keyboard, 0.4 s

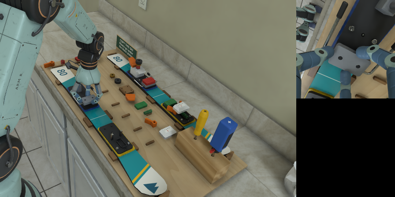R -150 686 828, -4 100 -2, 81 5 58, 39, tips 0 -28 146, 23 13 146, -24 14 146. Base. Camera 750, 8 62 78, 99 -13 0

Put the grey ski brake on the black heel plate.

> f13 x15 middle 1 1 -1
